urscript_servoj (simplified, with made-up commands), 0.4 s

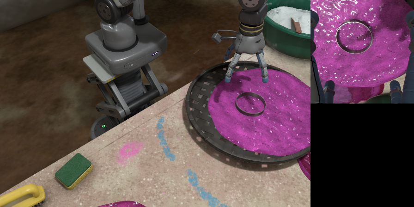R joints -17 46 52 1 78 -73, 508 156 201, 7 5 -100, 0 100 5, 126, tips 0 -72 123, 72 0 123, 0 73 123, -73 0 123. Torso joints 172. Camera 853 -404 742, -55 37 -75, 60 80 -5
servoj([-0.2970, 0.7965, 0.8994, 0.0253, 1.3663, -1.2773])
rq_move(0)
set_thumb([0.000, -0.072, 0.123])
set_index([0.072, 0.000, 0.123])
set_middle([0.000, 0.073, 0.123])
set_ring([-0.073, 0.000, 0.123])
set_torso([0.172])

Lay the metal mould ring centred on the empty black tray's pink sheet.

servoj([-0.2950, 0.7828, 0.9109, 0.0255, 1.3712, -1.2793])
